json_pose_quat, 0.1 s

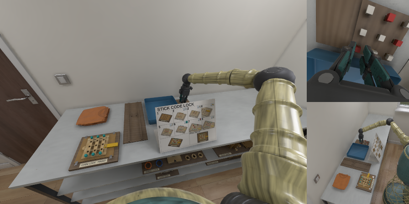R 825 -508 919, -1 0 -100, -100 9 1, 22. Base. Camera 134 -24 1501, 77 -21 -60, -27 -96 0
{"arm": {"position": [0.825, -0.508, 0.919], "rotation": [0.000, 0.675, -0.738, -0.004], "gripper": 0.022}, "base": [0.000, 0.000, 0.000]}

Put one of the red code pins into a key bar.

{"arm": {"position": [0.825, -0.506, 0.914], "rotation": [-0.002, 0.678, -0.735, 0.000]}}
